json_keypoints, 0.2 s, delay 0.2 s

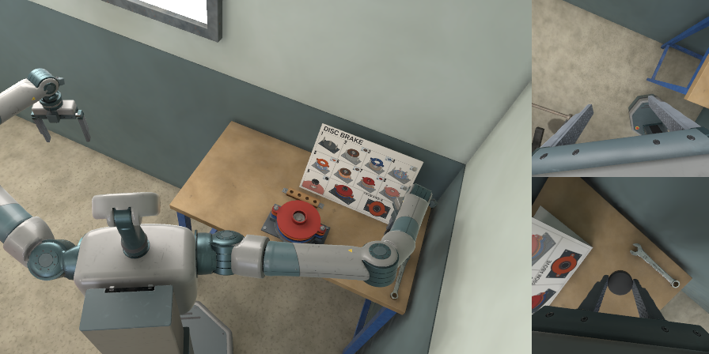R 231 -873 114, -1 -1 -100, -100 -2 1, 55. L 595 323 270, 0 0 -100, 0 -100 0, 128. Base. Camera -464 -218 1442, 59 -12 -80, -8 -99 8
{"right": {"points": [232.0, -872.0, 233.9, 268.6, -871.8, 113.7, 193.7, -873.6, 114.2]}, "left": {"points": [594.9, 322.8, 389.7, 594.7, 248.8, 269.6, 594.5, 396.8, 269.7]}, "base": [0.0, 0.0, 0.000]}

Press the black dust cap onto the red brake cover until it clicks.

{"right": {"points": [263.9, -763.3, 263.7, 292.9, -762.8, 143.5, 233.3, -764.3, 143.9]}, "left": {"points": [594.9, 323.0, 389.6, 594.7, 248.9, 269.7, 594.5, 396.9, 269.6]}}
